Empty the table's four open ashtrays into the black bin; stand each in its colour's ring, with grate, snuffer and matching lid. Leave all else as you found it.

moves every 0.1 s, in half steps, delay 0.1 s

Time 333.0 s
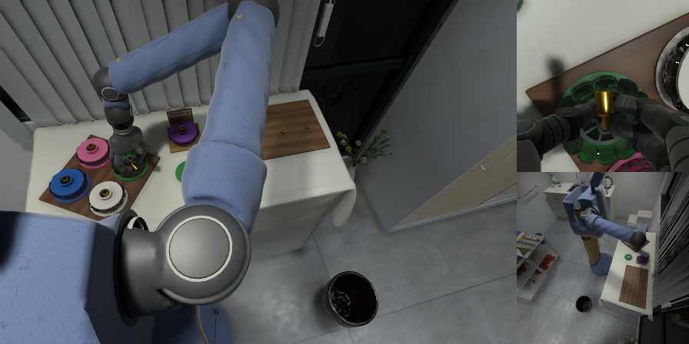C559 R401739399488599494428487432022t500478676i515522678m485522678e504601419

Rm500496500
Rt500505500i500500501m500496500
Ri500501500m500496500
Rt500500499i500499500m500499500
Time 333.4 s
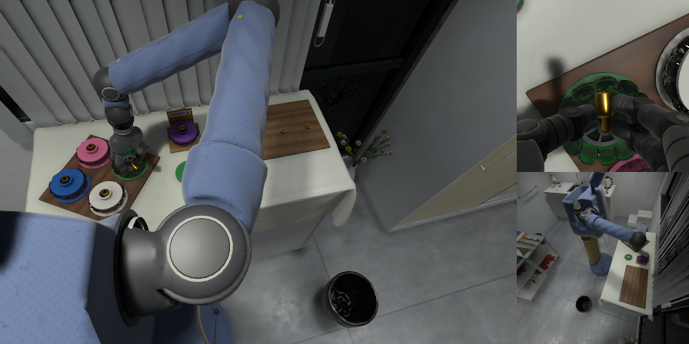C559 R401739399488599494428487432014t500482677i515520679m485519678e504601419

R498498498t500502499i500495498m500498499
Rt500505498i500494498m500496498
hold
hold
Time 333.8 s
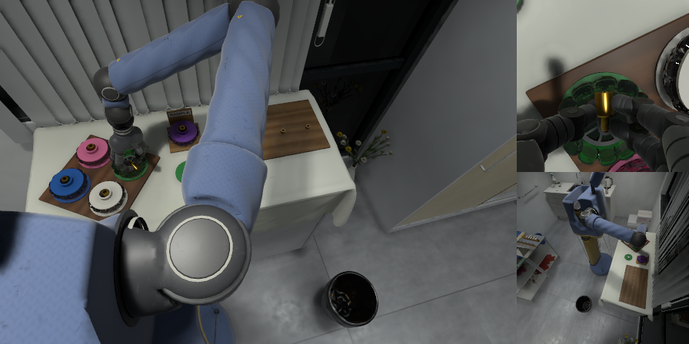C559 R401739399488599494428487432013t500483676i515518678m485518678e504601419

Rm500496499
Rt500505498
hold
hold
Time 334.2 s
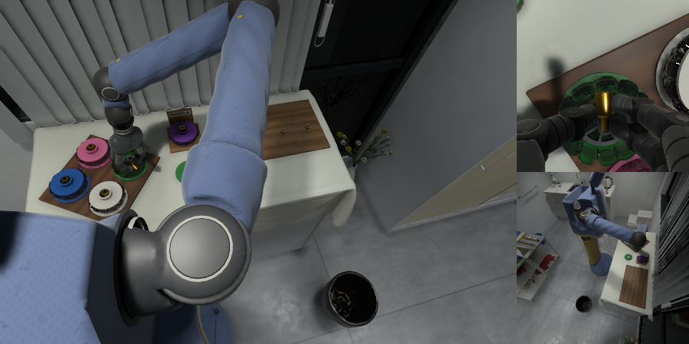C559 R401739399488599494428487432013t500483676i515518678m485518678e504601419

R498494498
R498490498
R496484499
R496482499
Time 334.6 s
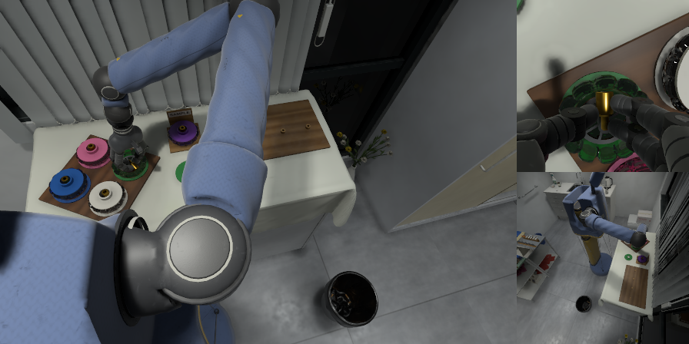C559 R401737399488599494428487432008t500486675i515516677m485516677e504600418

R498480498t500501500
R499478496t500501500i500498500
R499474496t500499502i500500501m500499501e504482497
R497472496t500501502i500498501m500498501e504478497
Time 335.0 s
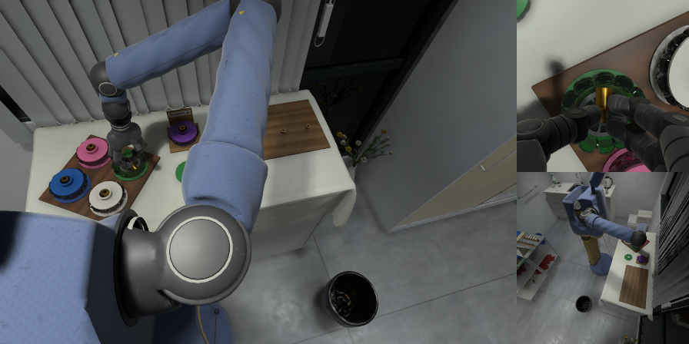C559 R401733399488599494428487432004t500487675i515514677m485514677e505597418

R498472498i500498501
R498476498t500504501i500497501m500496501
R500484498t500505500i500496500m500496500
Rt500504500i500495500m500495500
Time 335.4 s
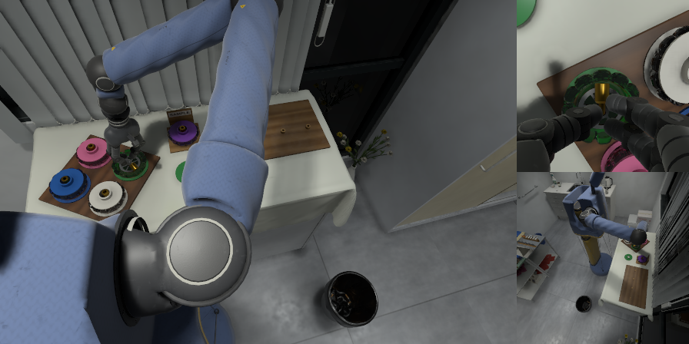C559 R401728400488599494428487432000t500490677i515512678m485511678e505593418

Rt500501500i500498500m500499500
Rt500503498i500498499m500497499
Rt500506497i500496498m500495498
hold
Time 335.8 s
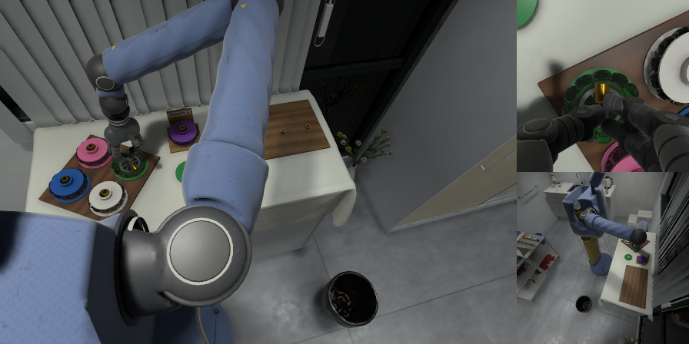C559 R401728400488599494428487432000t500493676i515508677m485508678e505593418

hold
Rt500501500i500499500m500499500
hold
hold
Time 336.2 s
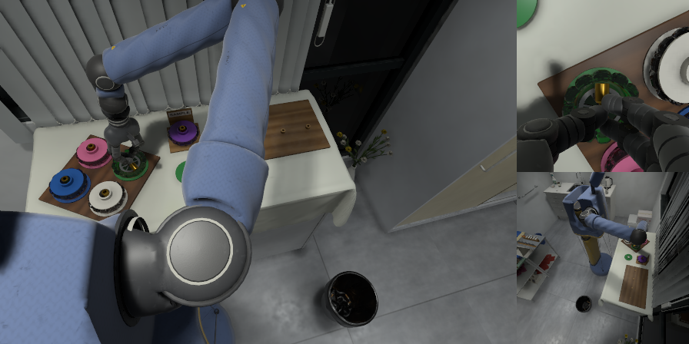C559 R401728400488599494428487432000t500494676i515508677m485507678e505593418

hold
Ri500499500
hold
hold
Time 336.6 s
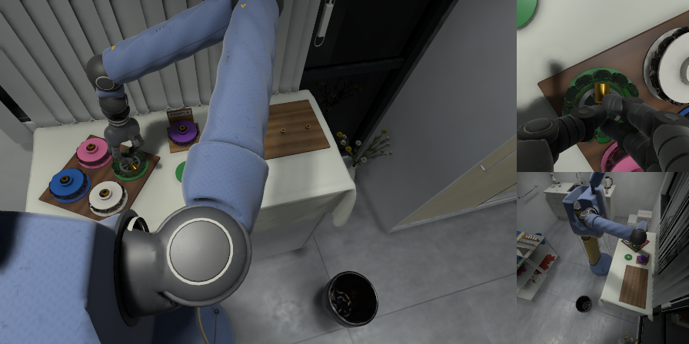C559 R401728400488599494428487432000t500494676i515508678m485508678e505593418

hold
hold
hold
hold
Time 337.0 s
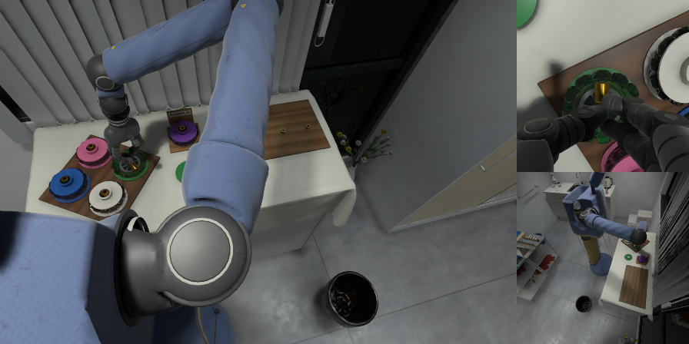C559 R401728400488599494428487432000t500494676i515508678m485508678e505593418

hold
hold
hold
hold
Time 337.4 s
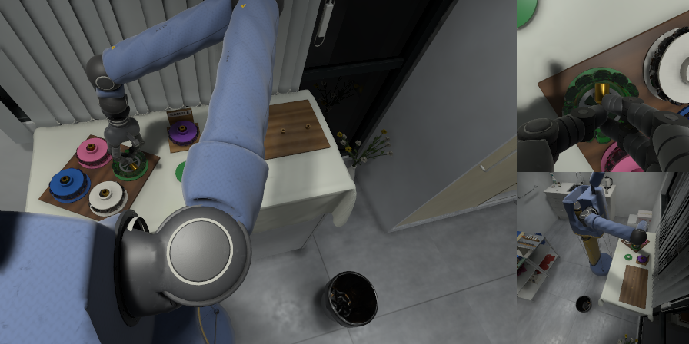C559 R401728400488599494428487432000t500494676i515508678m485508678e505593418

hold
hold
hold
hold
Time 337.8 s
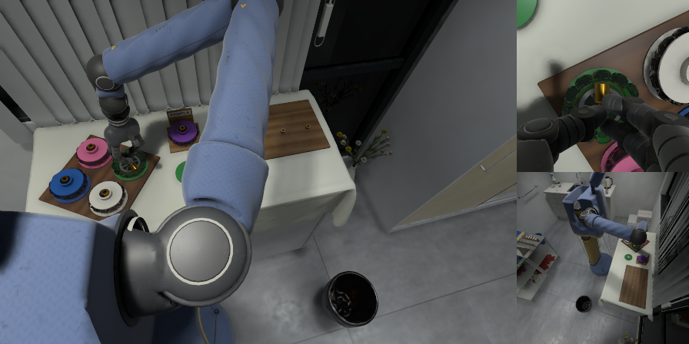C559 R401728400488599494428487432000t500494676i515508678m485508678e505593418

Rt500501500
Rt500496500i500504500m500503500
Rt500487500i500511500m500511500
Rt500483500i500514500m500515500
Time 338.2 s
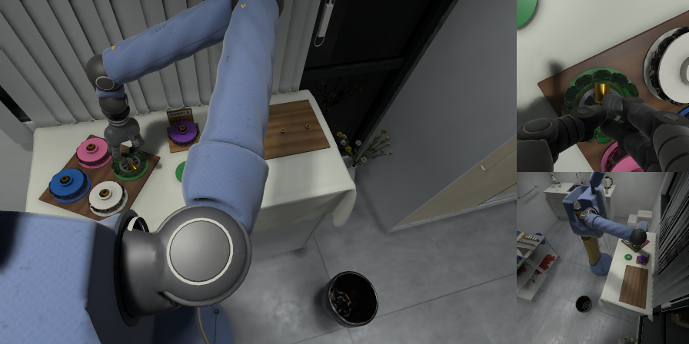C559 R401728400488599494428487432000t500490676i515511678m485510678e505593418

Rt500486501i500512501
hold
Ri500503500
hold
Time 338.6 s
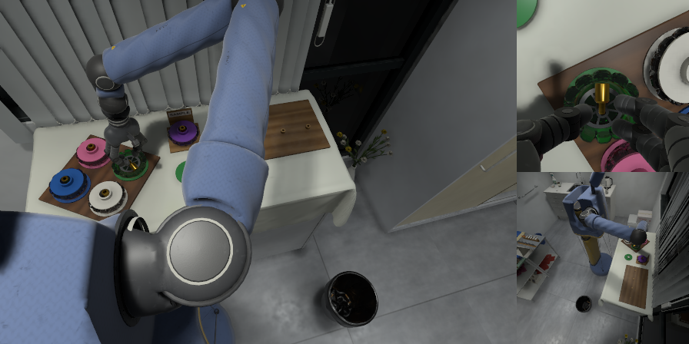C559 R401728400488599494428487432024t500476677i515522678m485522678e505593418

Rt500499500
hold
hold
R497508496504504501500
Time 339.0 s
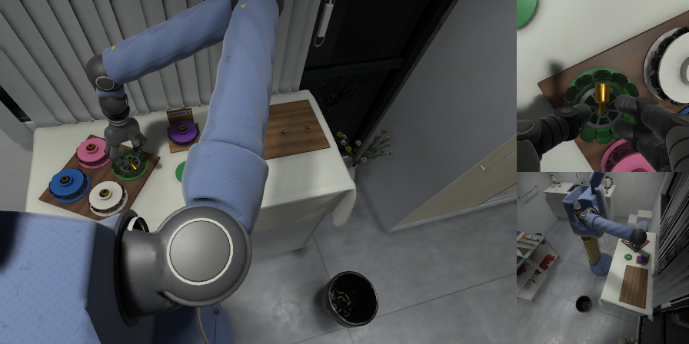C559 R401728400488599494428487432025t500476677i515523678m485523678e505593418

R497520495509508504500
R496532493511510506500
R496536493513512506500
R497534496
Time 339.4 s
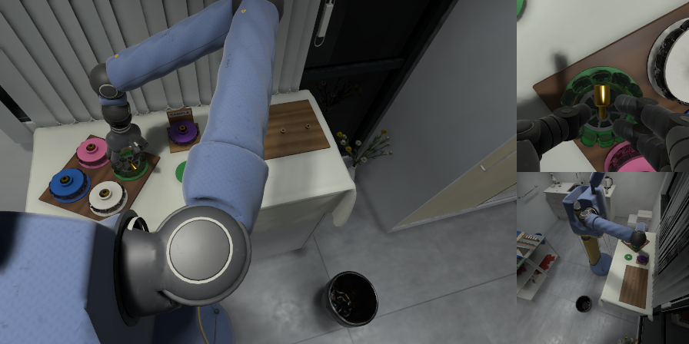C559 R400734399485599502424490436025t500475677i515523678m485523678e505599418

R497526496
R498516498
R498508498
hold
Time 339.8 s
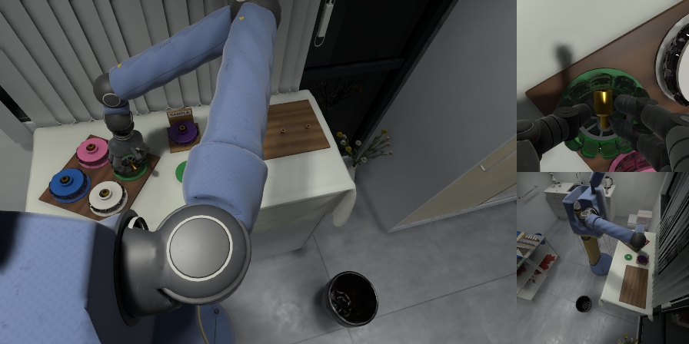C559 R400739399485599504423490437025t500476677i515523678m485523678e505602419

hold
hold
hold
Rt500505500i500496500m500495500
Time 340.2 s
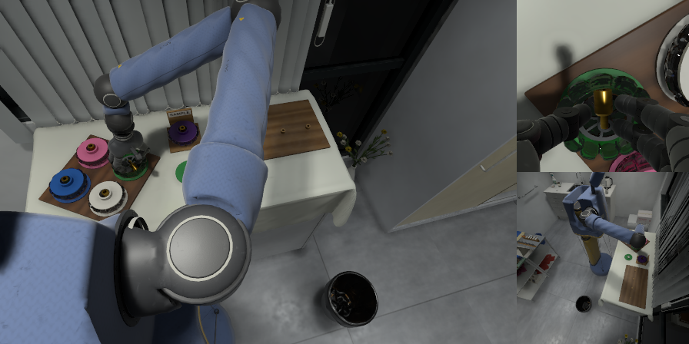C559 R400739399485599504423490437025t500476677i515523678m485523678e505603419

hold
Rt500505500i500496500
Rt500505500i500495500m500495500
Rt500501500i500500501m500495500
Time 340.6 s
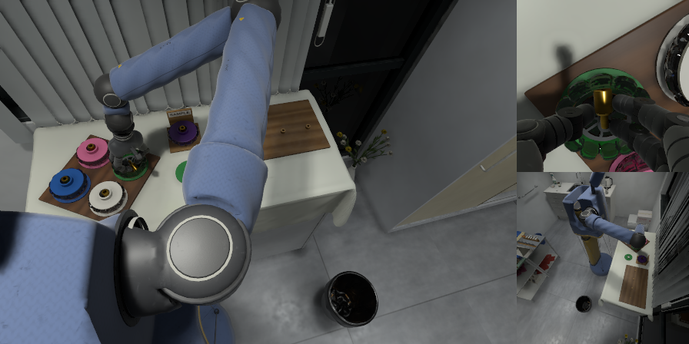C559 R400739399485599504423490437016t500480677i515519678m485518678e505603419

hold
Rt500504498i500498499m500498499
Rt500506498i500496498
hold
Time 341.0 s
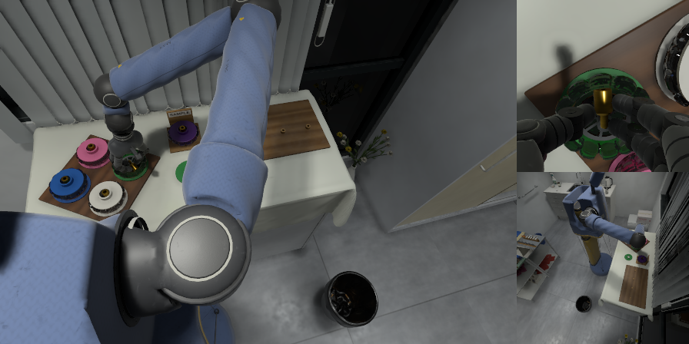C559 R400739399485599504423490437015t500481677i515519678m485517678e505603419

Ri500496499m500497499
Rm500496499
hold
hold
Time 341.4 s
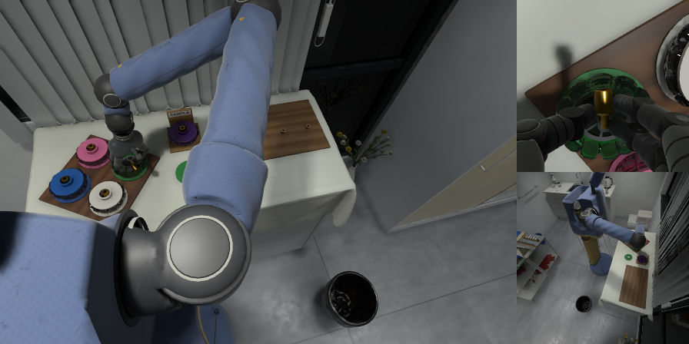C559 R400739399485599504423490437014t500481677i515519678m485518678e505603419

R498498498
R496498501
R494496501
R492496502e498496500
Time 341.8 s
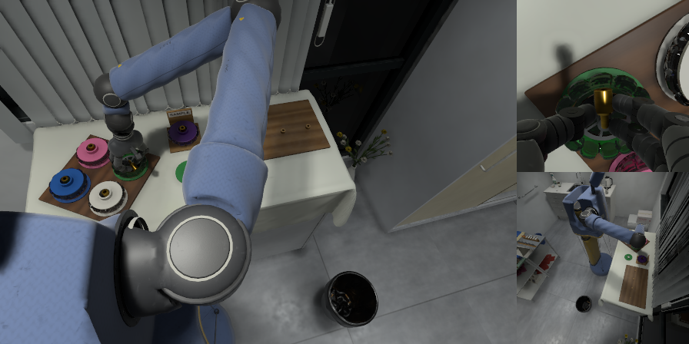C559 R400739399485599503423490437014t500481677i515519678m485517678e505602419

R494496501e500496500
R494498501e500500500
hold
hold
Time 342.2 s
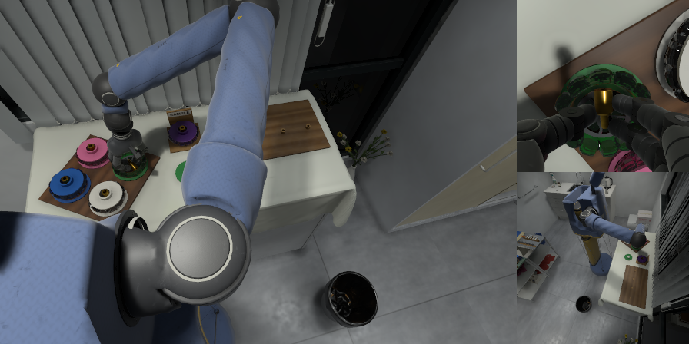C559 R399738400485599503423490437014t500481677i515519678m485517678e504602419

R498498498
hold
Rt500504499m500497499
Rt500502500i500498500m500499500
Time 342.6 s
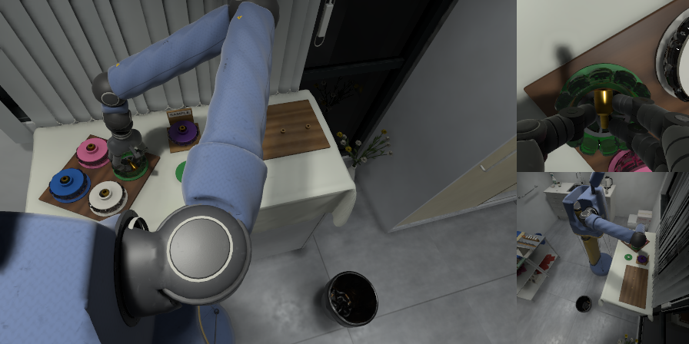C559 R399738400485599503423490437014t500481677i515519678m485517678e504602419

Rt500499500i500501500m500501500
Rt500498500i500502500m500502500
Rt500497500i500504500m500503500
Rt500496500i500505500m500505500
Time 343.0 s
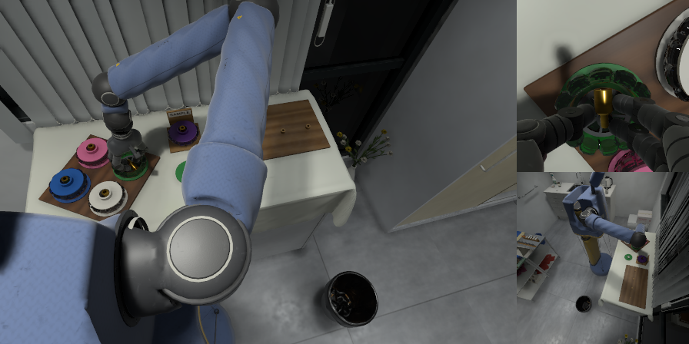C559 R399738400485599504423490437018t500479677i515521679m485519678e504602419

Ri500503500
Ri500501500
hold
hold
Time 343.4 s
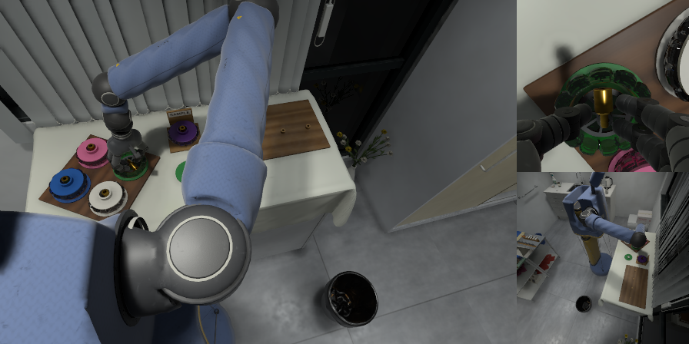C559 R399739400485599504423490437025t500476677i515524679m485523678e504602419

Ri500499499
hold
hold
R501500496507500507500
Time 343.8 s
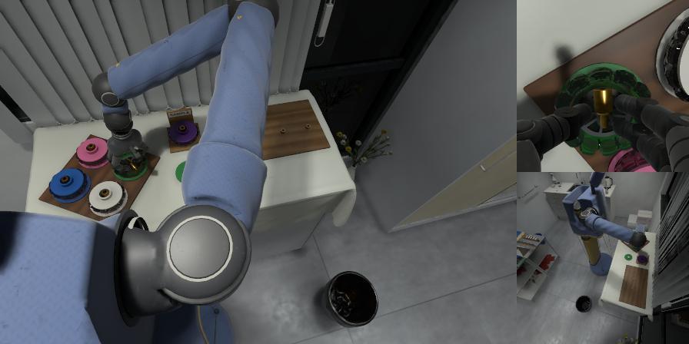C559 R399739400485599504423490437024t500476677i515523678m485523678e504602419

R503502493513502512500
R504504491515502513500
R502504491515502513500
R501502494510500508500
